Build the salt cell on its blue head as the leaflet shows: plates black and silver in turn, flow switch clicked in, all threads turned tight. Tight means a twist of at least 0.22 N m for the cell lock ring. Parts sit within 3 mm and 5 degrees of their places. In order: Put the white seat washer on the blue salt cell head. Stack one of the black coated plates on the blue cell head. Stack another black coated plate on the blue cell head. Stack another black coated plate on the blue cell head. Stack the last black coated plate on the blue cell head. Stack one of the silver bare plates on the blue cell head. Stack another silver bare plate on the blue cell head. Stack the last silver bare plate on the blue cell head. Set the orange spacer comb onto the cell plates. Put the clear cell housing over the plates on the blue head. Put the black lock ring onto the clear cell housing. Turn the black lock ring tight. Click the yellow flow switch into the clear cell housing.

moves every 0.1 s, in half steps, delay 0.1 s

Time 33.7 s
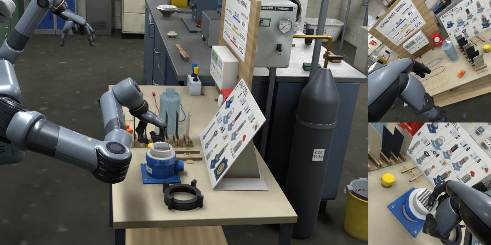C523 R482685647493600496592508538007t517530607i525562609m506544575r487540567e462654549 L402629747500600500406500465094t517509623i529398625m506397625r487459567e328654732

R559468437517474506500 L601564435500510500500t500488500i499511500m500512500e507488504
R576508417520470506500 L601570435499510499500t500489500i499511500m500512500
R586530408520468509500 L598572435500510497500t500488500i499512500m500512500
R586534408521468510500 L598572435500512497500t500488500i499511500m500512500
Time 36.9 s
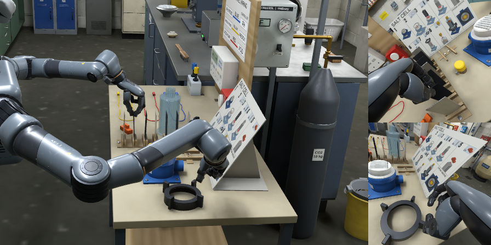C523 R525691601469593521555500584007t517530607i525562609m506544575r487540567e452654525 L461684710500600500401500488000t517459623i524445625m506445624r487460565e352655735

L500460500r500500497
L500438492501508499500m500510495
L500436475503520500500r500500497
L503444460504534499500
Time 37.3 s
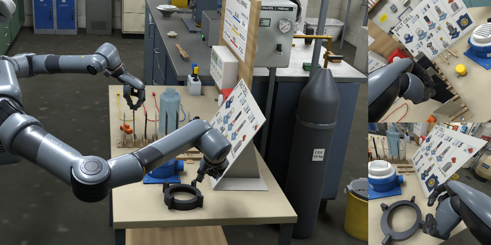C523 R525691601469593521555500584007t517530607i525562609m506544575r487540567e452654525 L461677710500600500401500490000t516458623i524445624m506446625r487460561e353652735

L506448449506544497500
L505456436506552497500t503484493r500499498
L505464428506554497500
L505472425504552496500
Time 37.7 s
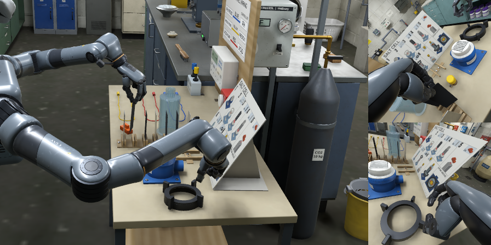C523 R525691601469593521555500584007t517530607i525562609m506544575r487540567e452654525 L462666697503600505403502525000t517458623i524445624m506446625r487459558e359649736

L504478424504552496500r500499499
L504480424504554496500
L504478424503554494500
L502478425503552494500
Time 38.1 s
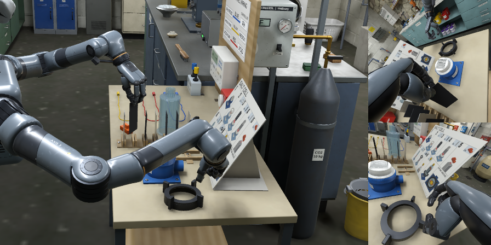C523 R525691601469593521555500584007t517530607i525562609m506544575r487540567e452654525 L463661683508599507418502557000t517458623i524445624m506446625r487458557e369650734

L501480426503552494500
L502480425500552494500
L505480425500552494500
L505482428500552494500
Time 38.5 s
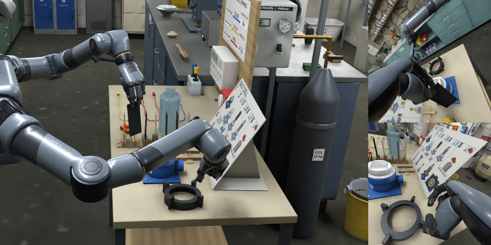C523 R525691601469593521555500584007t517530607i525562609m506544575r487540567e452654525 L464656665515599504450504587000t517458623i524445624m506446625r487458557e380651730

L508486431499548493500
L509490438499542493500
L511496448499536496500
L513500456500526497500
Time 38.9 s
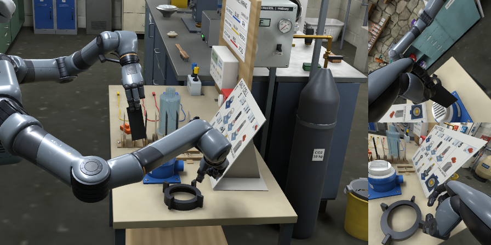C523 R525691601469593521555500584007t517530607i525562609m506544575r487540567e452654525 L466654652519598499479506598000t517458623i524445624m506446625r487458557e392651723

L513502462500514497500
L510502473
L504500487
hold
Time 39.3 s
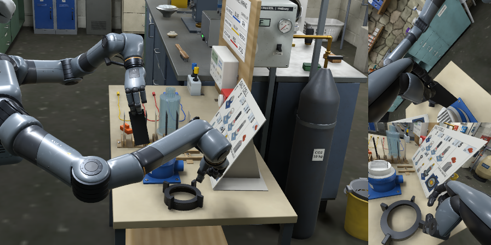C523 R525691601469593521555500584007t517530607i525562609m506544575r487540567e452654525 L469654643521598496492506599000t517458623i524445624m506446625r487458557e399650718

hold
hold
L527500507497504500500
L555500513496506499500
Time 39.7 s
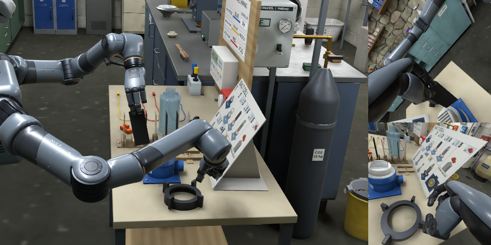C523 R525691601469593521555500584007t517530607i525562609m506544575r487540567e452654525 L470654643521598496492506599000t517458623i524445624m506446625r487458557e399650717

L569502514
L566504511
L549508508
L530510505
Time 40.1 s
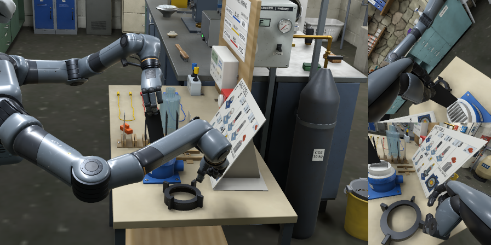C523 R526691601469593521555500584007t517530607i525562609m506544575r487540567e452654525 L484655646521598493494508600000t517458623i524445624m506446625r487458557e405649712

L511510503
L503510500
L499510499
L497508500
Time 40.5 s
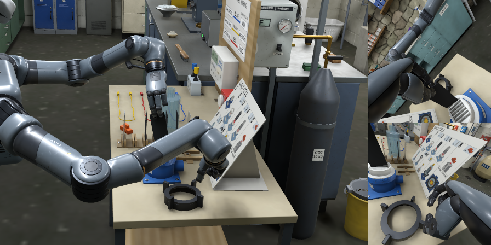C523 R525691601469593521555500584007t517530607i525562609m506544575r487540567e452654525 L486657646521598493494508600000t517458623i524445624m506446625r487458557e407649710

L494504500500502500500
L492502500
L493500499
L497500500500500503500
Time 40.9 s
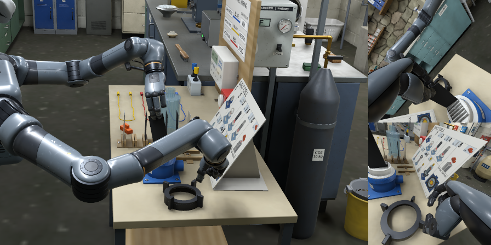C523 R525691601469593521555500584007t517530607i525562609m506544575r487540567e452654525 L485658646521598493495508600000t517458623i524445624m506446625r487458557e406650711

L510502502498500510500
L520506503497500517500
L525514503497500520500
L528520503498500518500
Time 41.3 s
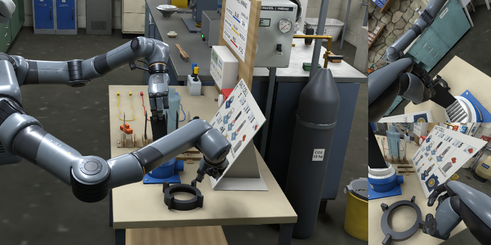C523 R525691601469593521555500584007t517530607i525562609m506544575r487540567e452654525 L487659647513599492495509599000t517458623i524445624m506446624r487458557e408649708

L525524503500500517500
L520522503500500514500
L511514503
hold
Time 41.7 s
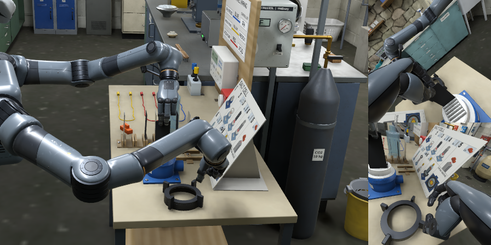C523 R525691601469593521555500584007t517530607i525562609m506544575r487540567e452654525 L492664647501600491494509599000t517458623i524445624m506446624r487458557e413646702

hold
hold
L500498500t501492497i500505498m500504498
Lt499500500i500501500m500501500
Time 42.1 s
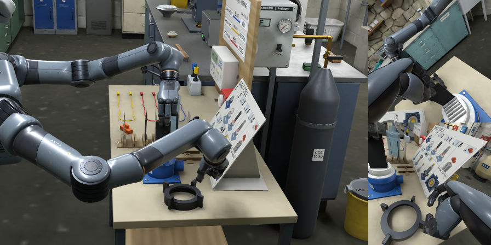C523 R525691601469593521555500584007t517530607i525562609m506544575r487540567e452654525 L492664647501600491494509599000t517458623i524445624m506447624r487458557e414646701

Lt500501500i500499500m500499500
Lt500501500i500498500m500498500
Lt500501500i500498500m500498500
Lt500502500i500497500m500497500
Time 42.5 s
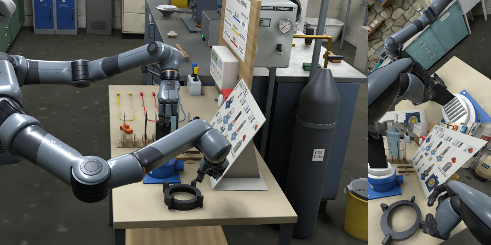C523 R525691601469593521555500584007t517530607i525562609m506544575r487540567e452654525 L492664647501600491493509599001t516461623i524443625m506445625r487458557e414646701

Lt500509500i501492500m500491500r500501504
L500496500499498501500t500511500i501491500m500489500r500502506
L499470501499496501500m500492500r500502506
L497442506500490500500t500505501r500501505e497470511
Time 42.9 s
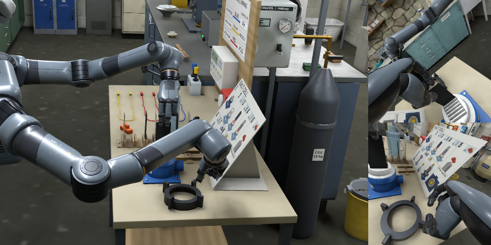C523 R525691601469593521555500584007t517530607i525562609m506544575r487540567e452654525 L492663647500600490492510599018t516470623i525435625m506435625r487460562e414646701

L491436525503474500500r500500504
L484450546503460500500
L479480568503450500500t501501500
L476506579501446501500
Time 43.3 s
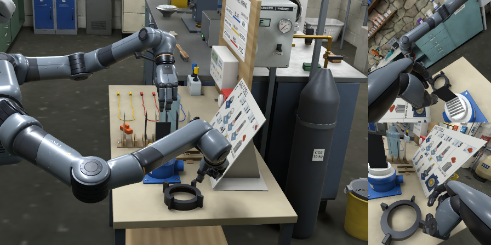C523 R525691601469593521555500584007t517530607i525562609m506544575r487540567e452654525 L491652652502600492476508597023t516473624i525433625m506433625r487460566e410642707

L475520583501446501500
L476522582503446503500
L475522580503446503500
L476522579503446503500
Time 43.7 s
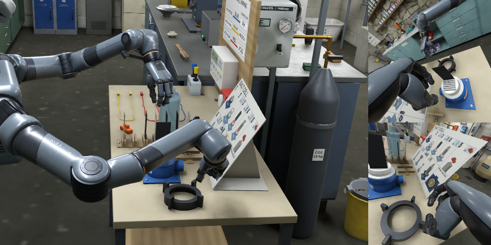C523 R525691601469593521555500584007t517530607i525562609m506544575r487540567e452654525 L485656672504600495435506576024t517474624i525433625m506433625r487460566e396646721

L476524579503446503500
L476524582503446503500e433498535
L476522582503444503500e435492530
L476522582501444504500
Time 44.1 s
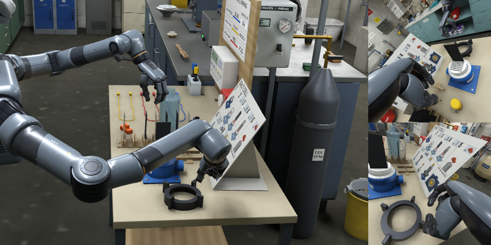C523 R525691601469593521555500584007t517530607i525562609m506544575r487540567e452654525 L480661690503600498410503544024t517474624i525433625m506433625r487460566e381647730

L475526580500446503500
L478530578501446501500
L482538565503450503500
L485548548501456504500
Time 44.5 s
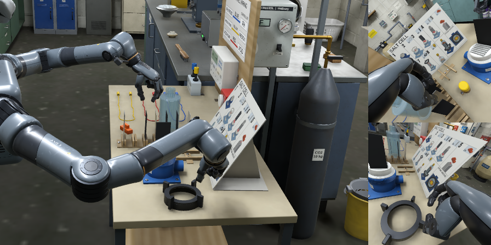C523 R525691601469593521555500584007t517530607i525562609m506544575r487540567e452654525 L475666707502600500400502505024t517474624i525433625m506433625r487460566e369646734

L491550531500470503500
L496548516501486501500
L497530506500494500500
hold
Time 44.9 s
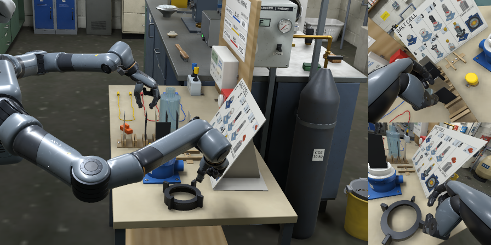C523 R525691601469593521555500584007t517530607i525562609m506544575r487540567e452654525 L473677712500600500401500486024t517474624i525433625m506433625r487460566e364649735

hold
hold
hold
L500512500t500496500i500503500m500503500
L500526500t500494500i500505500m500506500
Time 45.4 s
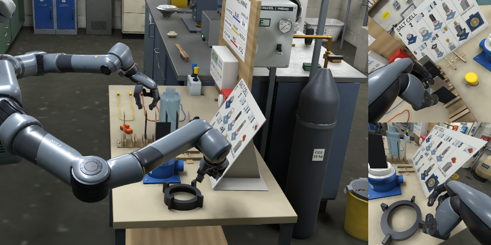C523 R525691601469593521555500584007t517530607i525562609m506544575r487540567e452654525 L473677712500600500401500485024t517474624i525433625m506433625r487460566e364650735

L500532500i500505500
L500530500t500495500i499505500m500506500
L499520501501498501500t500495500i499505500m500506500
Lt500495500i499506500m500506500
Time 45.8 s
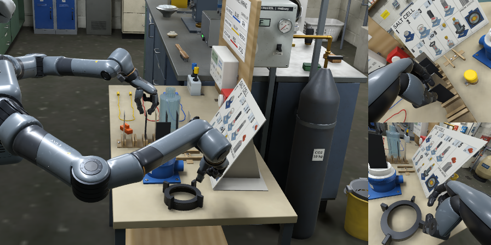C523 R525691601469593521555500584007t517530607i525562609m506544575r487540567e452654525 L473683713500600500401500485012t517468624i525439625m506439625r487460566e363652734

Lt500495500i499506500m500506500
Lt500495500i499506500m500505500
Lt500495500i500505500
Lt500495498i500503499m500503498
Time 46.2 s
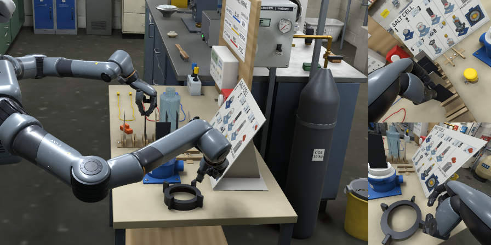C523 R525691601469593521555500584007t517530607i525562609m506544575r487540567e452654525 L473684713499600500401499484000t517462624i524446625m506446625r487460566e363652734

Lt501488495i500505497m500506496r500500498
Lt502481492i499508496m500509495r500500497
L499494499t502481492i499509496m500509495
L499472499m500510495r500500497
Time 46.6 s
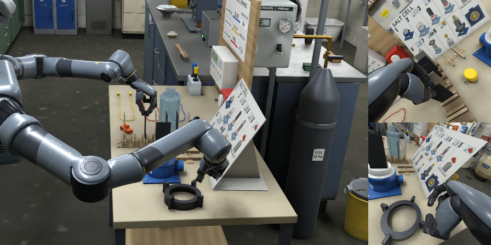C523 R525691601469593521555500584007t517530607i525562609m506544575r487540567e452654525 L473684713499600500401499484000t517460623i524447624m506447625r487460565e363652734

L500448497500502500500r500500497
L502440484501514499500
L503442469504528499500t503482493r500500497
L501448455504542499500
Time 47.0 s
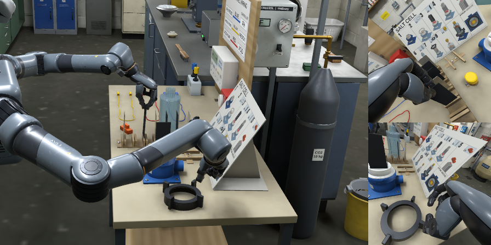C523 R525691601469593521555500584007t517530607i525562609m506544575r487540567e452654525 L473675711500600501401500489000t517460623i524447625m506448624r487460561e364649735

L499452445504550499500
L495460438506552497500i499510496r500499498
L492470432506554497500e516486499
L488478428504554496500e518494496
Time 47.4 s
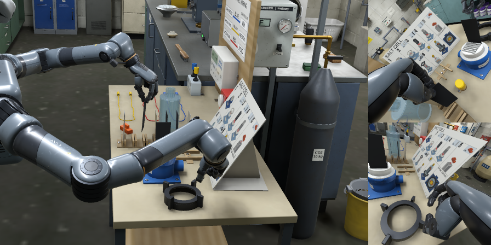C523 R525691601469593521555500584007t517530607i525562609m506544575r487540567e452654525 L473665700502600505403501523000t517460623i524447625m506448624r487459559e368646734

L488478428504554496500m500508496r500499499e524500493
L487480429504554496500
L487480429501554496500
L488480428501552496500
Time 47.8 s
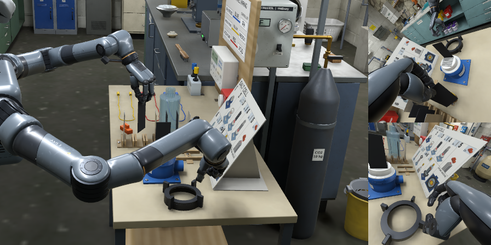C523 R525691601469593521555500584007t517530607i525562609m506544575r487540567e452654525 L471661687507599507417502555000t517460623i524447625m506448624r487458557e373645733

L488480428501552493500
L487482429501554493500
L488482431500554494500
L494484433500550494500
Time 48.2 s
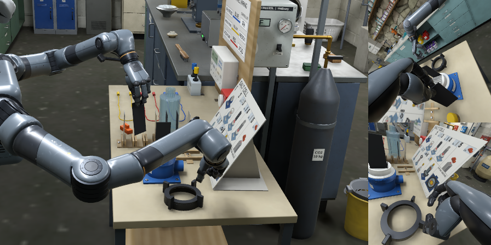C523 R525691601469593521555500584007t517530607i525562609m506544575r487540567e452654525 L468657669515599504449504586000t517460623i524447625m506448624r487458557e381647730

L499488436500546494500
L503494443499540496500
L506500452499534499500
L509502461499520499500
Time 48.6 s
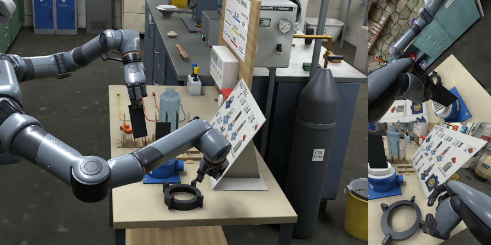C523 R525691601469593521555500584007t517530607i525562609m506544575r487540567e452654525 L468654655520598498482505598000t517460623i524447625m506448624r487458557e391647724

L512502466499508499500
L507502479
hold
hold
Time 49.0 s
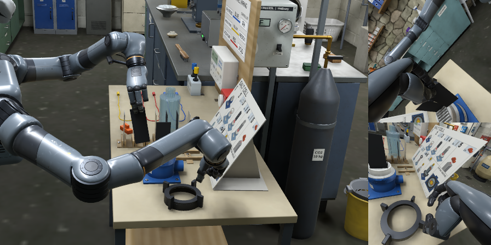C523 R525691601469593521555500584007t517530607i525562609m506544575r487540567e452654525 L470655648520598496491506599000t517460623i524447625m506448624r487458557e397648720

hold
L521496502501506496500
L547494502503510494500
L564498505501508496500
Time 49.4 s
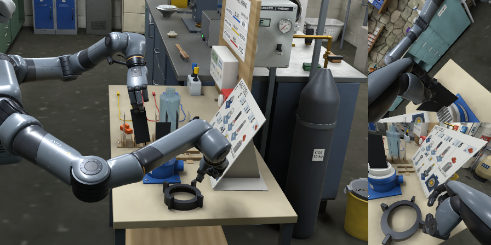C523 R525691601469593521555500584007t517530607i525562609m506544575r487540567e452654525 L472654649521598496493506600000t517460623i524447625m506448624r487458557e398647719

L565504506
L549506505
L530508505
L511510503
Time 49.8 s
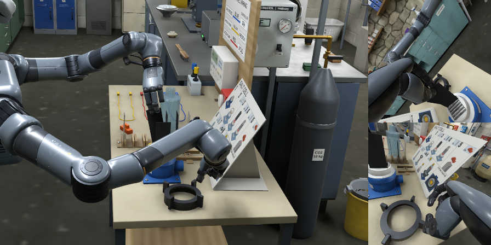C523 R526691601469593521555500584007t517530607i525562609m506544575r487540567e452654525 L484655649522597495497505600000t517460623i524447625m506448624r487458557e405645713

L503512503
L499510501
L497508500
L494504500
